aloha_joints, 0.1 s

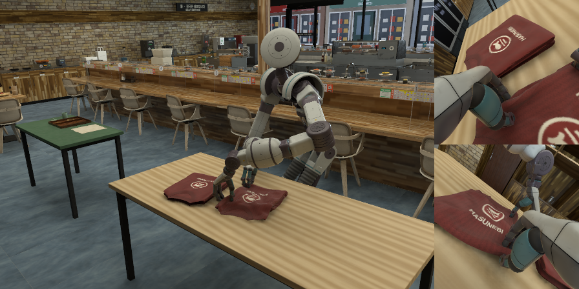R joints 44 13 -70 118 -5 -67 35, 436 260 28, 18 18 -97, 70 67 25, 22, tips 21 36 153, 29 77 155, 6 79 155. L joints 71 70 -67 103 79 -50 -18, 613 394 25, -16 15 -97, -68 70 22, 33, tips 22 -30 153, 30 -84 155, 6 -84 155. Torso joints 450. Base. Camera 1091 2138 909, -23 -92 -30, -97 25 -4
[1.234, 1.230, -1.177, 1.794, 1.381, -0.874, -0.305, 0.28, 0.022, -0.030, 0.153, 0.030, -0.084, 0.155, 0.006, -0.084, 0.155, 0.773, 0.222, -1.225, 2.065, -0.090, -1.174, 0.603, 0.18, 0.021, 0.036, 0.153, 0.029, 0.077, 0.155, 0.006, 0.079, 0.155, 0.450, 0.000, 0.000, 0.000]

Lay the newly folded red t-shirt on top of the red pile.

[1.239, 1.224, -1.182, 1.790, 1.368, -0.899, -0.296, 0.21, 0.022, -0.034, 0.153, 0.030, -0.079, 0.155, 0.006, -0.079, 0.155, 0.770, 0.224, -1.226, 2.062, -0.104, -1.155, 0.607, 0.11, 0.021, 0.040, 0.153, 0.029, 0.070, 0.154, 0.006, 0.074, 0.155, 0.450, 0.000, 0.000, 0.000]
